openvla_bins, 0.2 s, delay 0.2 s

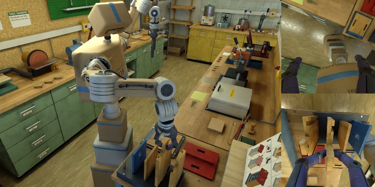R 108 229 812, 8 77 63, -86 -26 43, 6, tips 0 -9 145, 0 14 146. L 82 -272 1223, -1 86 51, -14 50 -85, 126, tips 0 75 146, 0 -74 147. Base. Camera 813, 1 -86 -51

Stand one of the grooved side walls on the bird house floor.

144 110 159 126 99 111 0 128 128 128 128 128 128 129 128 128 128 128 128 255 128 128 128 128 128 128 128 128 128
